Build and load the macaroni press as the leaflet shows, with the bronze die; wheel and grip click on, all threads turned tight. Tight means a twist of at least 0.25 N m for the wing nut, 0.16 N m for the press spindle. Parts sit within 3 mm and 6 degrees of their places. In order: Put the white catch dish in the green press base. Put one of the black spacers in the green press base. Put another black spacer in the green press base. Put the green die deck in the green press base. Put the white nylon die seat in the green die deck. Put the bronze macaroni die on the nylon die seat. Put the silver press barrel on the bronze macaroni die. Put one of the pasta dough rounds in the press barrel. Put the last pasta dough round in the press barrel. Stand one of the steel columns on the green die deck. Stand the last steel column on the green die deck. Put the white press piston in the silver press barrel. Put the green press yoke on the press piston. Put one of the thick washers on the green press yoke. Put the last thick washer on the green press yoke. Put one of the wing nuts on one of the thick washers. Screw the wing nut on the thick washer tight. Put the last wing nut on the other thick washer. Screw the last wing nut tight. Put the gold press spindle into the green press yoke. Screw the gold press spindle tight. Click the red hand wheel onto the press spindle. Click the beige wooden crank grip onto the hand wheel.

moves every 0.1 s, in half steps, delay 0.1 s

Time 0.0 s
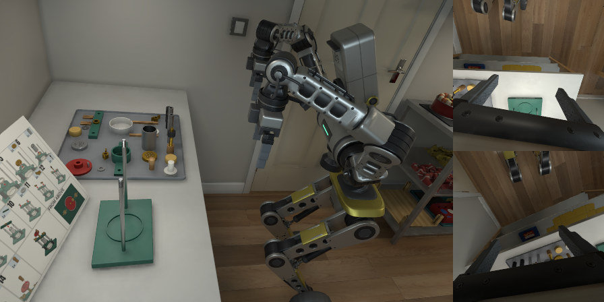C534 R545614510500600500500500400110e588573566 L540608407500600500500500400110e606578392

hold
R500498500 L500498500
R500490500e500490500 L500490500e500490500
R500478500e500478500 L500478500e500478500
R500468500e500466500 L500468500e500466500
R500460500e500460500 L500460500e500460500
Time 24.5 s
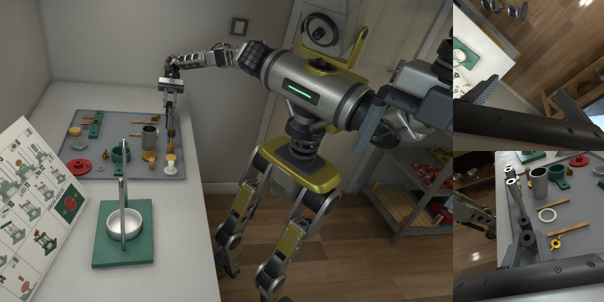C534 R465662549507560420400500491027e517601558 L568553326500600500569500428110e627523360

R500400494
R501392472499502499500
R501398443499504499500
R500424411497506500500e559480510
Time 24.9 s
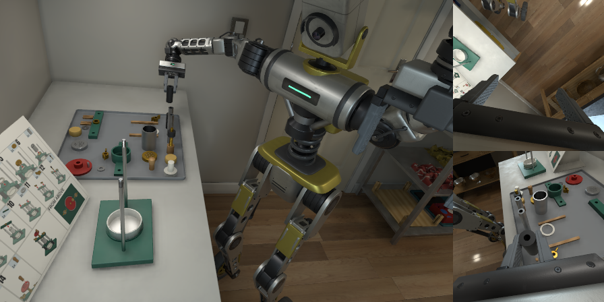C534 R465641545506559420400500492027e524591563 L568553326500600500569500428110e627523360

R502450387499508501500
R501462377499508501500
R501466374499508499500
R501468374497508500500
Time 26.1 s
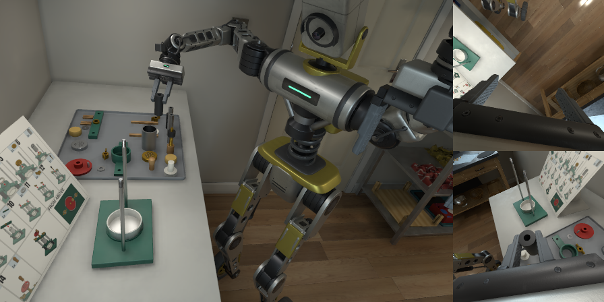C534 R466617469492559420401500510027e523579564 L568553326500600500569500428110e627523360

R500466376500508500500
R500468373499510501500
R500466373499510501500
R500466373499510501500
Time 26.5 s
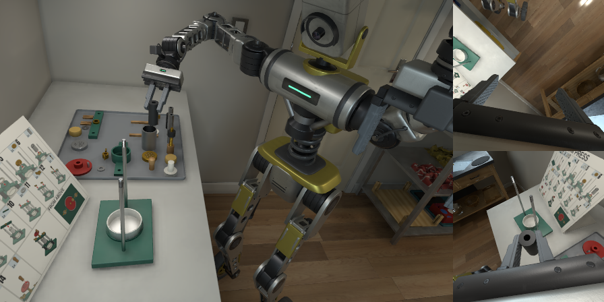C534 R467610442487560421401500516027e501574556 L568553326500600500569500428110e627523360

R497466373499510501500
R497466373499510501500
R498464374499510501500e409506368
R498466374499510501500e427496360
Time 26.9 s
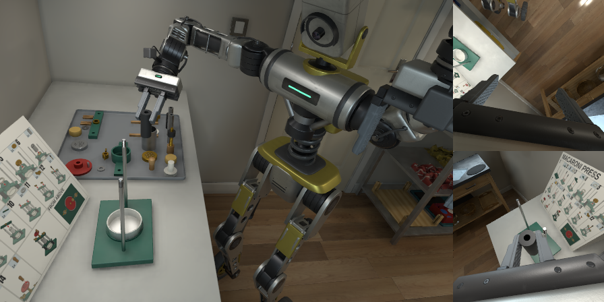C534 R467603415482559421403500522027e476577534 L568553326500600500569500428110e627523360

R497468375499508501500
R495478382500508500500
R491490392
R485504406500504503500
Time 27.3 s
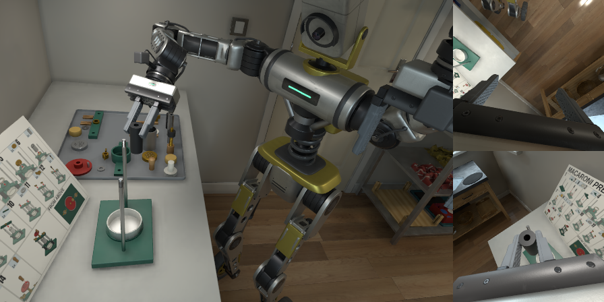C534 R467597390478559422404501528027e464577505 L568553326500600500569500428110e627523360

R482516420500504503500
R483520442
R485518459
R491510479
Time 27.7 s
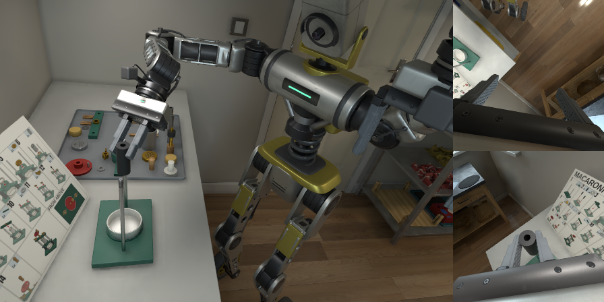C534 R464601374476559423404500530027e463579486 L568553326500600500569500428110e627523360

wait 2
R499500501
hold
R500504500
R501510501
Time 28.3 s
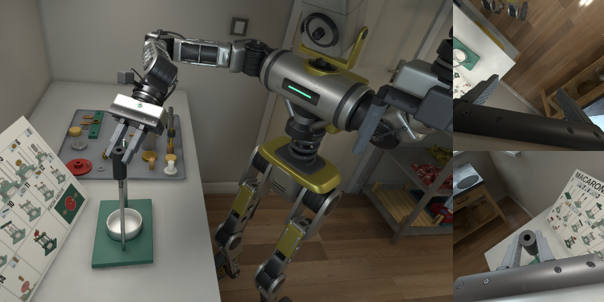C534 R463601373476559423404500530027e463579486 L568553326500600500569500428110e627523360

R501514501e500502503
R500514500499500499500e500500503
R500512500
R499514501
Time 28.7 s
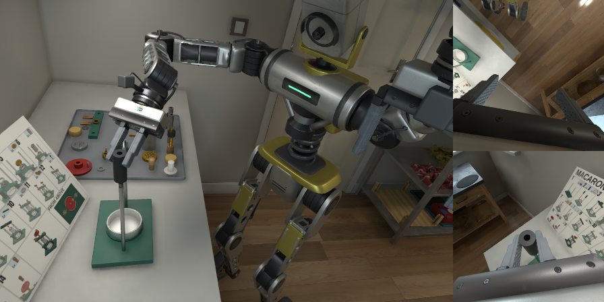C534 R463603373476559423404500530027e463579486 L568553326500600500569500428110e627523360

hold
R500502500
hold
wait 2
R500516500
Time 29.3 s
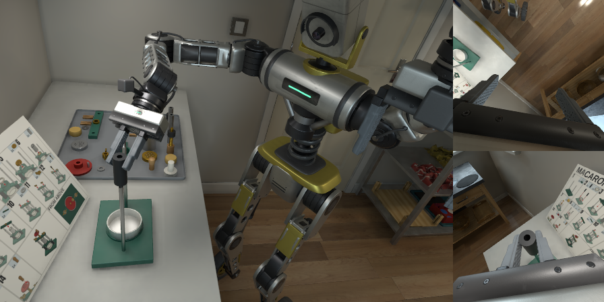C534 R463605373476559423404501530027e463580486 L568553326500600500569500428110e627523360

R500534500
R500550500
R500556500
R500560500
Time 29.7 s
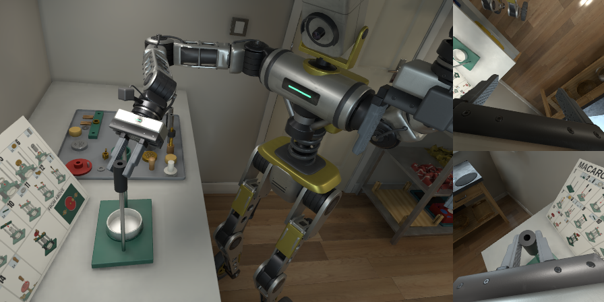C534 R463611373476559423404501530027e463583487 L568553326500600500569500428110e627523360

R500560500
R500560500
R501560501e504522499
R500558500
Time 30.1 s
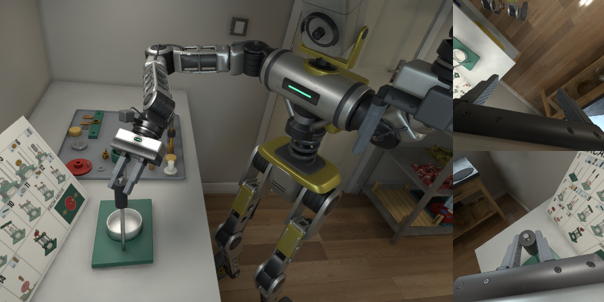C534 R463626373476559423404501530027e464591487 L568553326500600500569500428110e627523360

R500558500
R500560500
R500560500
R500558500
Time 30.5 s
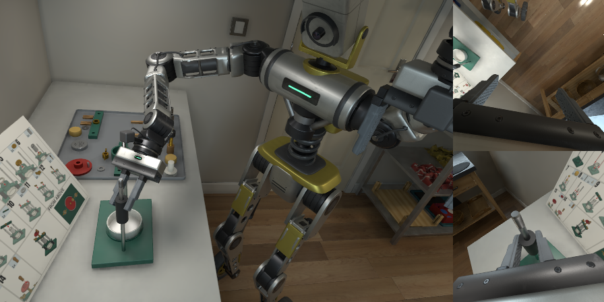C534 R463637373476559423404501530027e465596486 L568553326500600500569500428110e627523360

R500558500
R501558501
R501560501e509524495
R500560500e510524493
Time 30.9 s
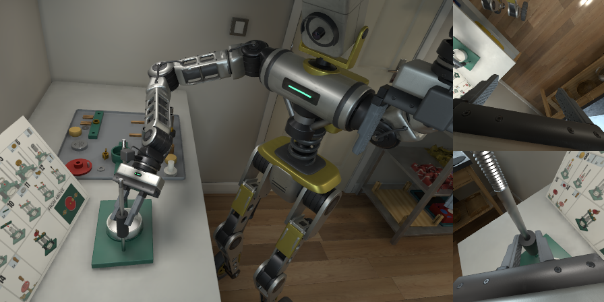C534 R463650373476559423404501530027e468603486 L568553326500600500569500428110e627523360

R500556500
R501546501
R500532500
R500520500
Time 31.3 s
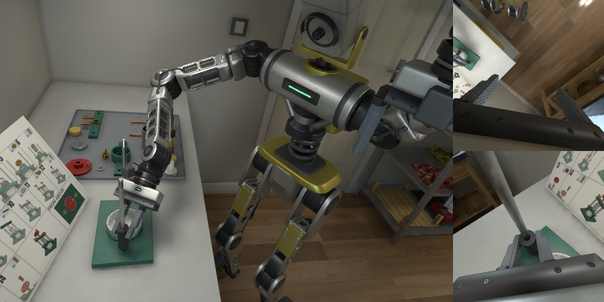C534 R463662373476559423404501530027e470609485 L568553326500600500569500428110e627523360

R500516500
hold
R500502500
hold
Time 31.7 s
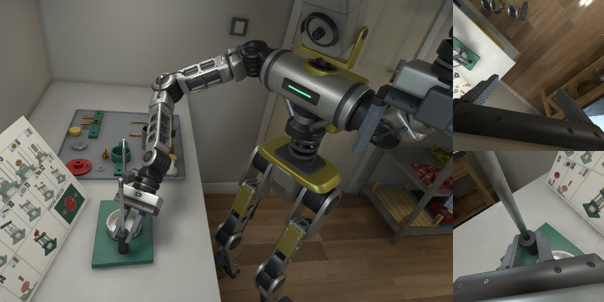C534 R463665373476559423404500530027e471611484 L568553326500600500569500428110e627523360

hold
R500500500500500500510
hold
hold
hold
